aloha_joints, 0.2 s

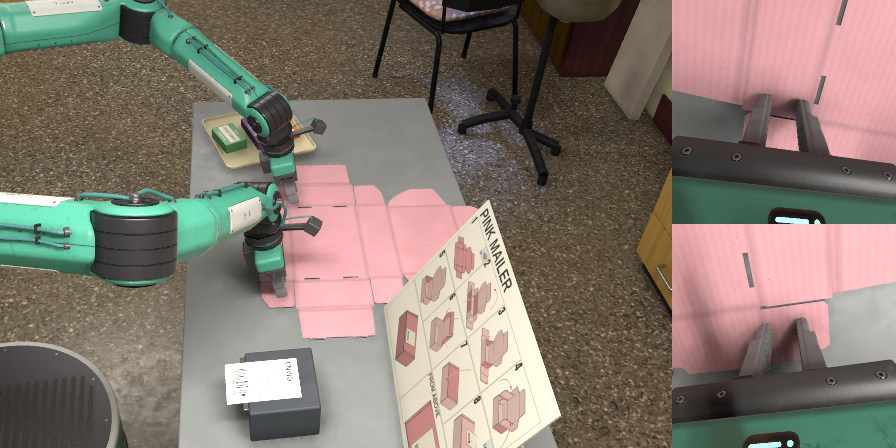R joints 99 26 -124 91 86 -55 71, 659 -139 817, 21 -1 -98, -7 -100 -1, 26. L joints 84 25 -100 77 76 -68 52, 724 127 817, 23 -2 -97, -7 -100 0, 26. Torso joints 593. Base. Camera 513 -1128 1847, 18 73 -66, 98 -20 5
[1.460, 0.440, -1.741, 1.341, 1.331, -1.186, 0.903, 0.24, 1.736, 0.451, -2.162, 1.591, 1.497, -0.967, 1.248, 0.24, 0.593, 0.000, 0.000, 0.000]

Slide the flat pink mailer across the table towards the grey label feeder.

[1.456, 0.463, -1.751, 1.461, 1.297, -1.219, 1.065, 0.24, 1.743, 0.502, -2.183, 1.650, 1.475, -0.950, 1.187, 0.24, 0.593, 0.000, 0.000, 0.000]
